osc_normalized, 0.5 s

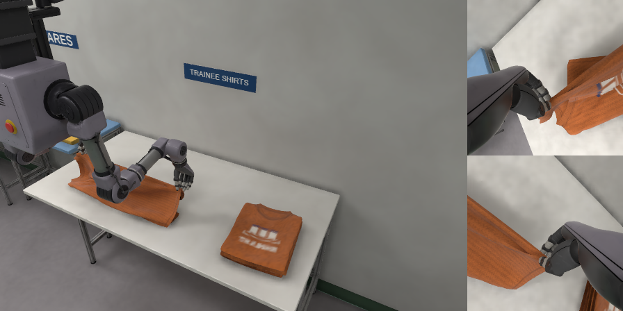R 395 -283 943, -45 -1 -90, 90 2 -45, 0, tips 16 44 122, 21 59 125, 5 58 125, -11 52 122, -29 53 109. L 394 325 954, -44 0 -90, -90 -1 44, 0, tips 15 -43 122, 21 -58 125, 5 -57 125, -11 -52 122, -29 -53 109. Base. Camera -583 -1060 1900, 76 38 -53, 46 -89 2

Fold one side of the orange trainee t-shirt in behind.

[0.188, 0.005, -0.194, 0.001, -0.004, -0.007, 1.00, 0.000, 0.000, 0.000, 0.000, 0.000, 0.000, 0.000, 0.000, 0.000, 0.000, 0.000, 0.000, 0.000, 0.000, 0.000, 0.209, 0.001, -0.201, 0.000, 0.000, 0.000, 1.00, 0.000, 0.000, 0.000, 0.000, 0.000, 0.000, 0.000, 0.000, 0.000, 0.000, 0.000, 0.000, 0.000, 0.000, 0.000, 0.000, 0.000, 0.000]
